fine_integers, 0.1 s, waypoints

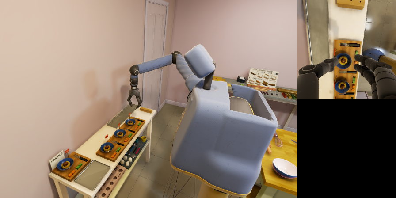R 664 -418 206, -4 1 -100, -100 4 4, 45, tips 0 -34 176, 15 33 178, -15 33 178. Base. Camera 75 839 994, 30 -84 -46, -93 -36 5
66371,-41837,20562,21593,-22547,-506,4459,0,-3450,17638,1517,3260,17794,-1517,3259,17781,0,0,0

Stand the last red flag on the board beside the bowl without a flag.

61574,-41663,24499,21716,-22668,-236,4921,0,-3666,17628,1517,3524,17785,-1517,3523,17773,5,2,-2
